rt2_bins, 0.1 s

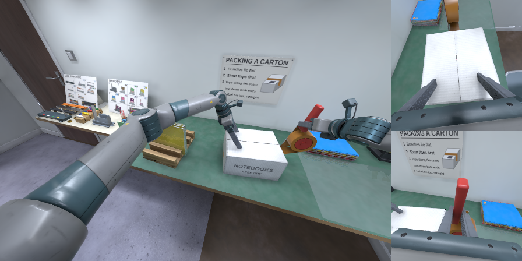R 751 -410 274, 87 5 -49, -1 -99 -11, 22. L 749 -122 159, 2 -51 -86, -100 -4 -1, 127. Base. Camera 142 11 637, 79 13 -59, 16 -99 0

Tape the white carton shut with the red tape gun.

0 128 128 128 128 128 128 255 128 128 128 128 128 128 0 128 128 128
